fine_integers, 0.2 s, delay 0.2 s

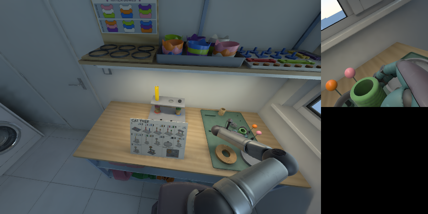R 562 -415 133, 61 -66 -44, -71 -70 6, 42, tips 14 19 124, 23 76 125, 6 76 125, -10 42 56, -22 42 51. Base. Camera 25 160 862, 72 8 -69, 11 -99 0
56249,-41466,13253,21773,-8691,13137,4190,1439,1913,12418,2321,7638,12528,607,7568,12477,-1001,4219,5620,-2189,4196,5108,0,0,0

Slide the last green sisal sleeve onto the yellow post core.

59218,-31912,21972,24060,-4813,15338,2781,1757,3988,11920,2259,6535,12337,553,6676,12277,-992,4298,5538,-2155,4195,5098,-4,13,-1
